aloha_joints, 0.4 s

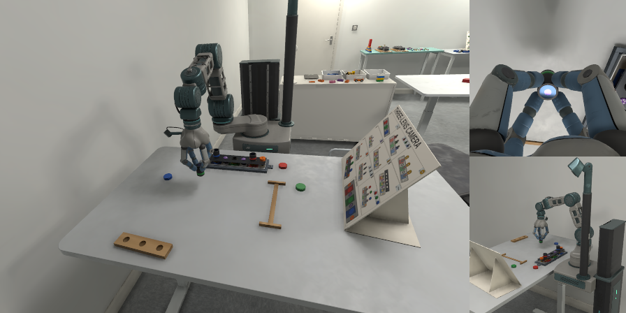R joints 70 -73 16 98 1 65 -141, 503 -142 105, 1 0 -100, -80 60 -1, 24, tips 0 -21 157, 21 0 157, 0 22 157, -22 0 157. Torso joints 577. Base. Camera 1165 189 568, -82 -23 -52, -23 97 -7
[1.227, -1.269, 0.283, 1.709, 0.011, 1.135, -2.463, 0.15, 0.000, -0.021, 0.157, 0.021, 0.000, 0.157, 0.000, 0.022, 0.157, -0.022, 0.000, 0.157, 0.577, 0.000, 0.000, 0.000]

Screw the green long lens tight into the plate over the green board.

[1.294, -1.506, 0.023, 1.990, 0.008, 1.128, -2.597, 0.06, 0.000, -0.008, 0.151, 0.000, 0.000, 0.145, 0.000, 0.001, 0.146, -0.002, 0.000, 0.147, 0.577, 0.000, 0.000, 0.000]
